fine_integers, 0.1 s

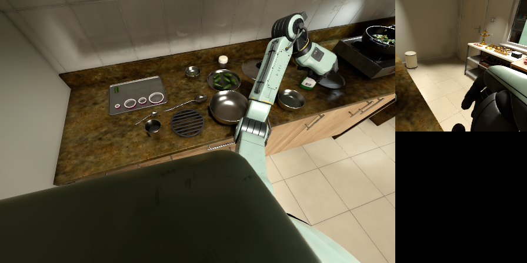R 637 481 1118, 46 24 -85, 62 -77 12, 15, tips 22 32 129, 23 81 131, 8 52 89, -13 49 80. Base. Head 76 58. Camera 46 67 1526, 13 51 -85, 97 -24 0
63710,48068,111779,-27715,-10292,-8295,1545,2227,3195,12927,2303,8088,13070,760,5213,8905,-1325,4852,7984,0,0,0,13281,10115

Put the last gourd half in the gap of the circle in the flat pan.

63758,48058,111757,-27716,-10291,-8282,1508,2215,3204,12926,2279,8011,13062,753,5243,8886,-1324,4852,7995,-3383,6,-41,13276,10108
